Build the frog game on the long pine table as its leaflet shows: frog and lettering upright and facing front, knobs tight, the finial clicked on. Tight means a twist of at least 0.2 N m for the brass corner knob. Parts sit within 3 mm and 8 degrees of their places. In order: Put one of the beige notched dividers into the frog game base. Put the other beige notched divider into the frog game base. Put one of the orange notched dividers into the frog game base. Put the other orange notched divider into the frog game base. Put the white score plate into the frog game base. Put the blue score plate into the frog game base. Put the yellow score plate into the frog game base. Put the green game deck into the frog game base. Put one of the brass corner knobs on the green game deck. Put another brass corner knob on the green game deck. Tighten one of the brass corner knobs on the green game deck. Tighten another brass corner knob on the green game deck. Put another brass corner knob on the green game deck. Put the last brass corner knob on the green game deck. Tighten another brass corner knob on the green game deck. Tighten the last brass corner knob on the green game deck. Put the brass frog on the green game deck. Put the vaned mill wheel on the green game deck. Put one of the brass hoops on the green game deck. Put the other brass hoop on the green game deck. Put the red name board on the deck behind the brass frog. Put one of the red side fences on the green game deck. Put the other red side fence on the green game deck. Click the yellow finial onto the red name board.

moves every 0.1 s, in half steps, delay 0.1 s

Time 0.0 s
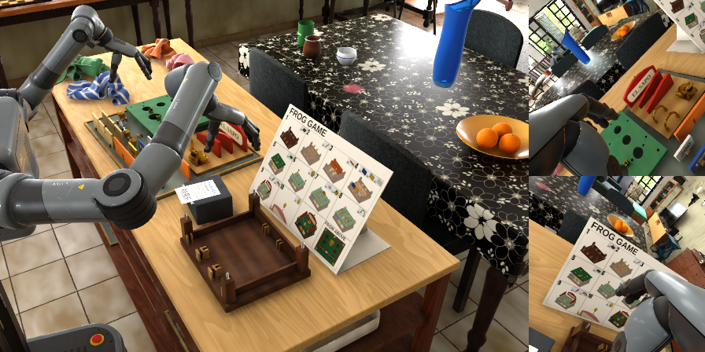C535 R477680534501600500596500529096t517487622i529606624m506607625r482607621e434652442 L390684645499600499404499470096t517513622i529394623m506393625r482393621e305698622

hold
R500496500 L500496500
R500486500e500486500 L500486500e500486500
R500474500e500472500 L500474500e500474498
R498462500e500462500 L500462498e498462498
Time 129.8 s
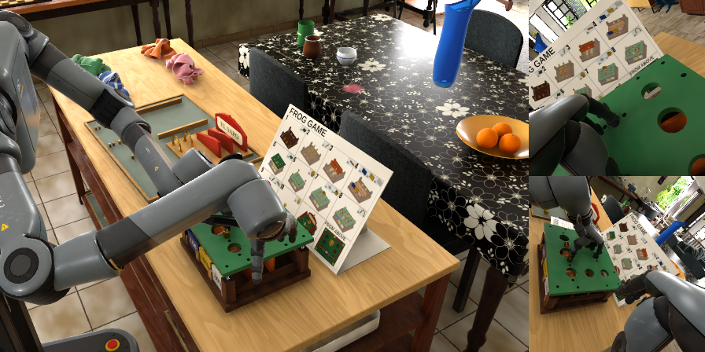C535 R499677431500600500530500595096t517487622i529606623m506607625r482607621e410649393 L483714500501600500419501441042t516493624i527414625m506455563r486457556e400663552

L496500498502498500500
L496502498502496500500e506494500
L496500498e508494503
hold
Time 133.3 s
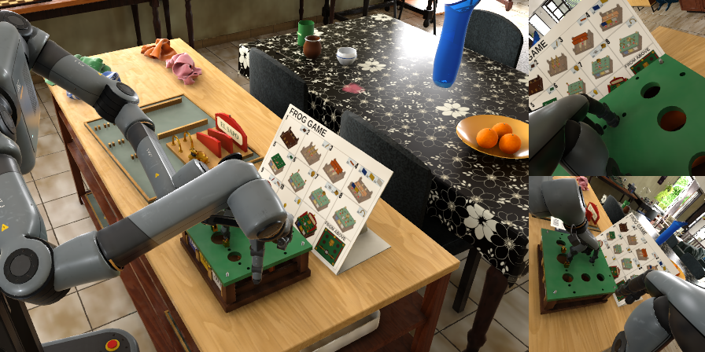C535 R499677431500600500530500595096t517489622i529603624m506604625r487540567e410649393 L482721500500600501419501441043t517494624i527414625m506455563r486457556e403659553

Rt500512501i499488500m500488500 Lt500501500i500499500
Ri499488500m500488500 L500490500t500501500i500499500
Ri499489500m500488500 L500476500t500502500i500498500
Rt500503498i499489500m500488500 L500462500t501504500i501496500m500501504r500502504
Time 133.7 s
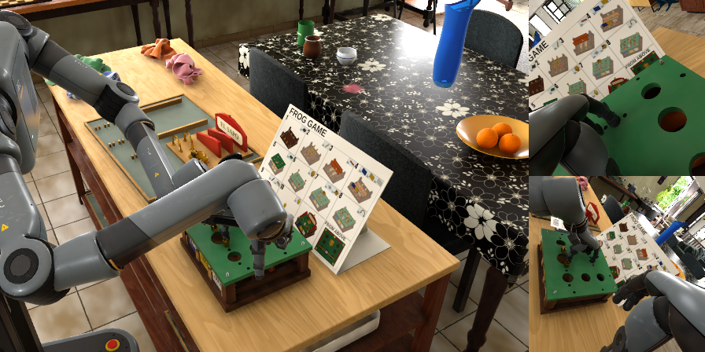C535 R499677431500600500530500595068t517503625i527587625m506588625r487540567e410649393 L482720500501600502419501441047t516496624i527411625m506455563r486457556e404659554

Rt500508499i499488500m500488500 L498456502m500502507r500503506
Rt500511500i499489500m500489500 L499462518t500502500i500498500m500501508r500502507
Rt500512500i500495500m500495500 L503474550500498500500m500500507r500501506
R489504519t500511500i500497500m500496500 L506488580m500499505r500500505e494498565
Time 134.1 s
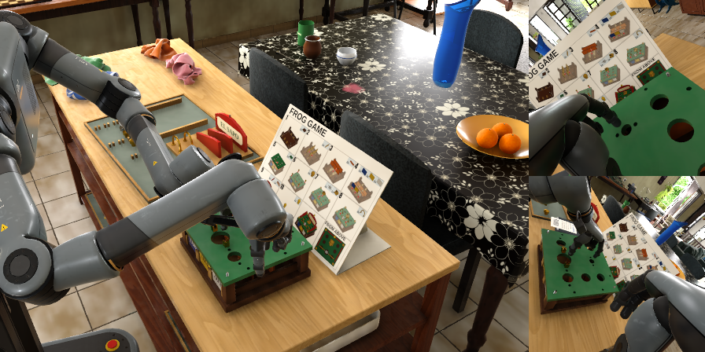C535 R499677431500600500530500595046t517512624i526573625m506574625r487540567e410649393 L482711502501600501419502441051t517499624i528408625m506457570r487460562e404658560

R473514550t500502500i500497500 L505498600500498500500e487498577
R459522575t501514498i499491498m500490498r500500498 L503506608500496500500e479502578
R452526588t500502500i500500499m500499500r500499500 L502508610m500500501e473504574
R448526590500498500500t500509499i500497499m500497499r500500499 L496508609500498502500e467502574
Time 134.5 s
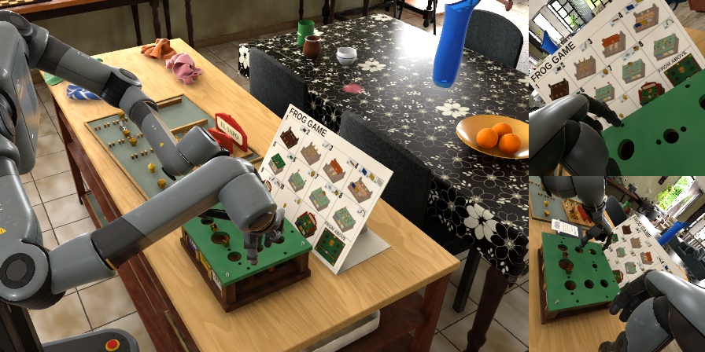C535 R493681443500600500530500595029t518523623i525567624m506568624r487540566e405653393 L484711524501600501421501439051t517499624i528408625m506456574r487460566e400658577

R450526590t499498501i500505501m500505501r500500501 L487508607e463498575
R450528590500498500500e487530515 L479508606500496500500e457498573
R448528590 L473508606e451496570
R450526590500498498500m500501500 L469510604500496500500e447494568
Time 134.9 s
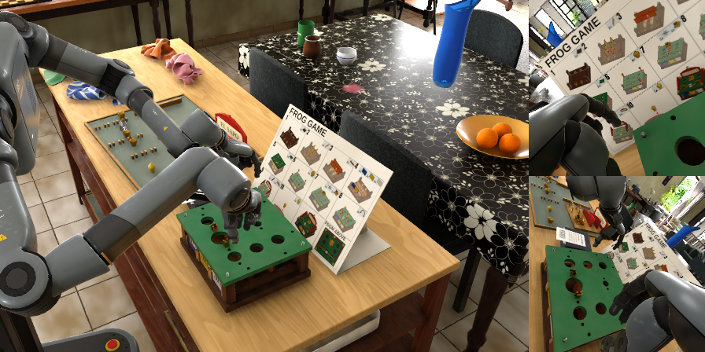C535 R482687463500600500529500596032t517523624i526571625m506571625r487540566e403659396 L481713548500600501422501437051t517499624i528408625m506456575r487460566e390658594

R450528592 L465508603e442490564
R450528592500498500500 L463508601500498500500e440488560
R450528590 L461510601500496500500e438484556
R450528590502498500500 L457510601500496502500e437480552
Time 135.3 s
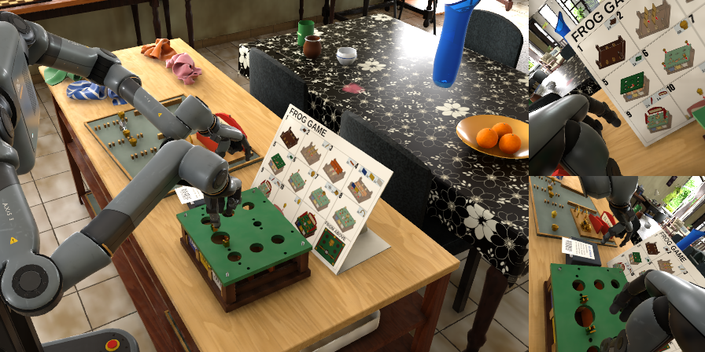C535 R471693483500600499528501596033t517522624i526571625m506572624r487540566e404665401 L473715571500600501423501436051t517499624i528408625m506456575r487460566e377655608

R448526590 L455510599500496502500e437474548
R448526590500498500500 L455510599500496500500
R450528592 L453508600
R450528590500498500500 L453508598500496500500
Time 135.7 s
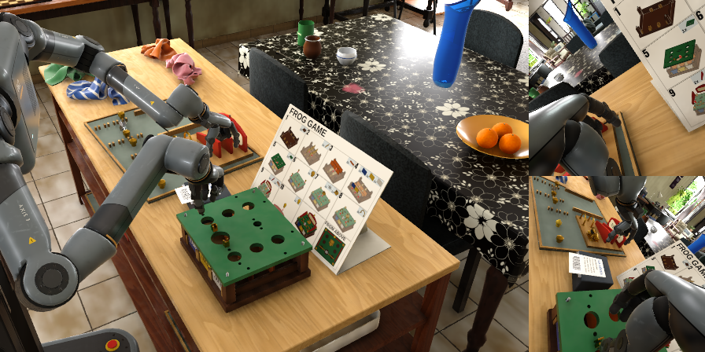C535 R460699504500600499527501596033t517522624i526571625m506572624r487540566e406672411 L463717593500600501425500434051t517499624i528408625m506456575r487460566e362649618

R450528590 L451510596e442464530
R450528590502498498500 L446510594500496500500e444456528
R448528590 L442510592
R448526590500498500500 L440508590500496500500
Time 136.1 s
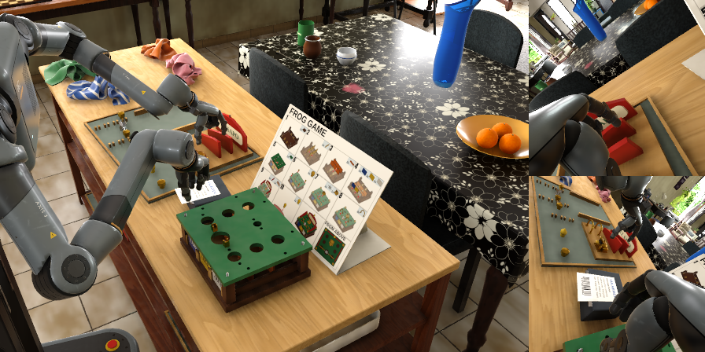C535 R449706524500600499525501597033t517522624i526571625m506572624r487540566e407678424 L452719614500600501427500432051t517499624i528408625m506456575r487460566e350641624

R448528590500498500500e493526571 L438508589
R450528590 L434510585500498500500
R450526590502498500500 L427510581500496500500
R450526590 L421508574500496502500
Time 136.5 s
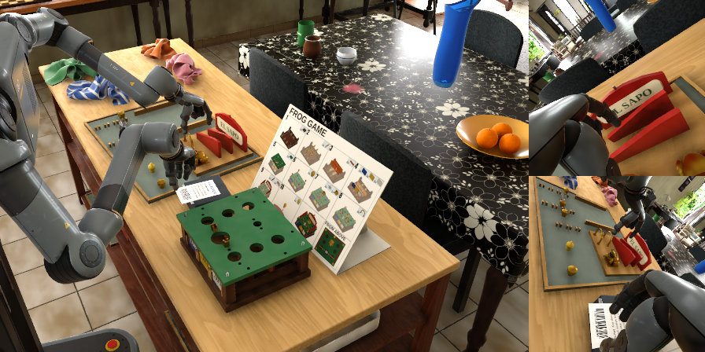C535 R438712545500600499524501597033t517522624i526572625m506572624r487540566e406683440 L438722634500600500428500430051t517499624i528408625m506456575r487460566e338631626

R450526588502498498500 L416508566500496502500
R448528588e514492563 L410508556
R448528588502498500500e536476562 L403508547500498500500
R457536579e520482561 L400506535500496500500
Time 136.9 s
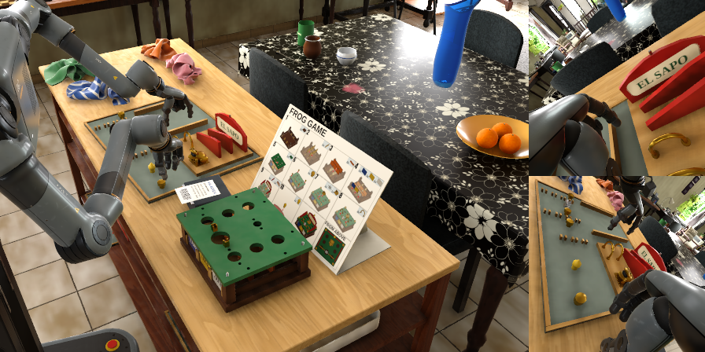C535 R427718565501600499523501597033t517522624i526572625m506572624r487540566e409681456 L419723648499600500430500428051t517499624i528408625m506456575r487460566e328620626

R466550564 L395508519
R475554542 L392506509
R487550519 L390504506498498500500
R496538504 L394510503
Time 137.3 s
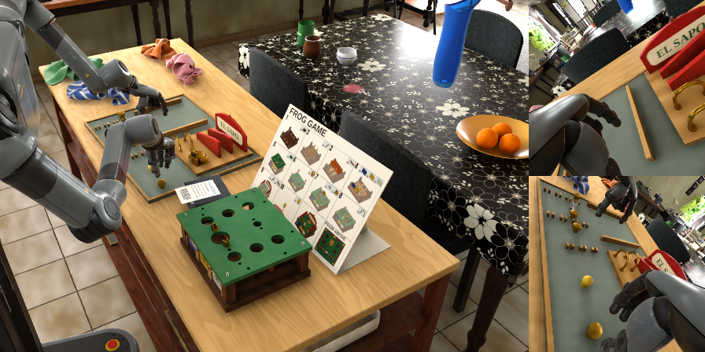C535 R420728578501600499522500598033t517522624i526572625m506572624r487540566e406681465 L395725653500600501432500427051t517499624i528408625m506456575r487460566e322606624

R502518498500500500500 L402520503498498500500
L424530505
L458540505e484530501
R500500500 L486536501e488532503
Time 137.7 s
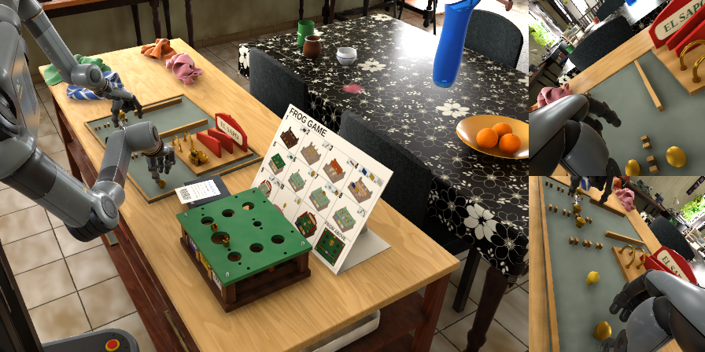C535 R420732578501600499522500598033t517522624i526572625m506572624r487540566e406681465 L376730654500600500433500426051t517499624i528408625m506456575r487460566e319606623

Le492518501
L500502500
hold
hold
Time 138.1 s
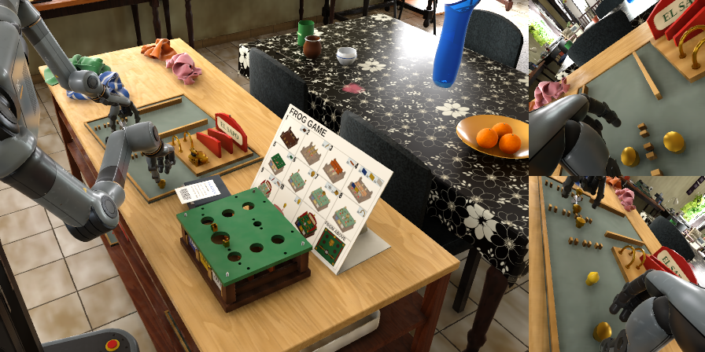C535 R420732578501600499522500598033t517522624i526572625m506572624r487540566e406681465 L375733654500600500433499426051t517499624i528408625m506456575r487460566e318608623

hold
hold
L502498502
L502498502
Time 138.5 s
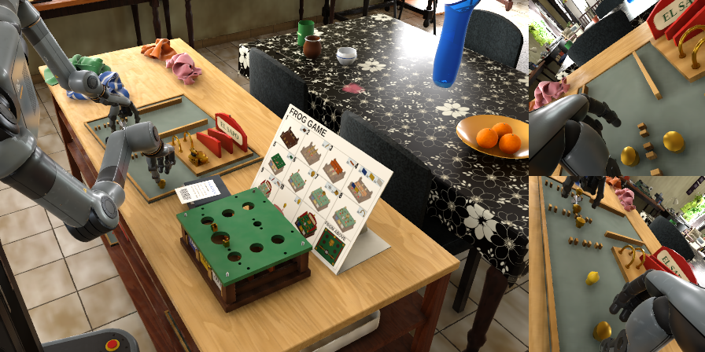C535 R420732578501600499522500598033t517522624i526572625m506572624r487540566e406681465 L375733654500600500433499426051t517499624i528408625m506456575r487460566e318608623

hold
hold
hold
Lt500502500i500498500m500500504
Lt500506500i501493500m500495522
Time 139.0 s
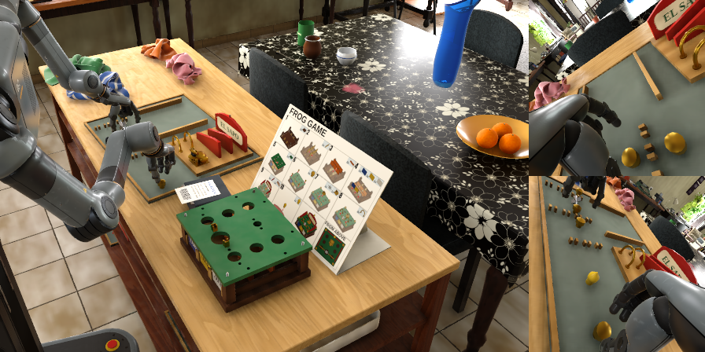C535 R420732578501600499522500598033t517522624i526572625m506572624r487540566e406681465 L375733654500600500433500426051t517499624i528407625m506456576r487460566e318608623

Lt500510499i501490499m500471543
Lt500511498i501492499m500448543
Lt500508498i501493498m500447526
Lm500462507
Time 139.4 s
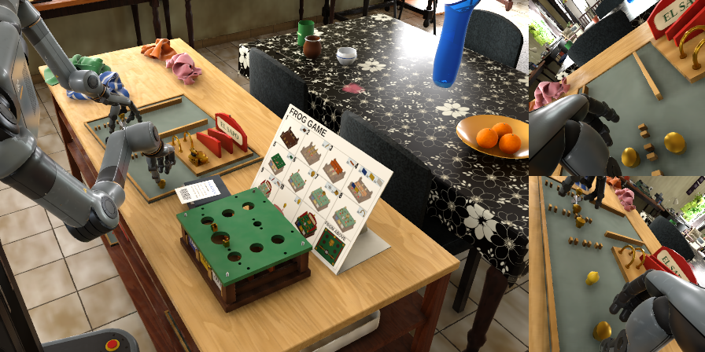C535 R420732578501600499522500598033t517522624i526572625m506572624r487540566e406681465 L375733654500600500433499426090t517511622i529397624m506411624r487460566e318608623

Lm500482500
Li500499500
hold
hold
hold
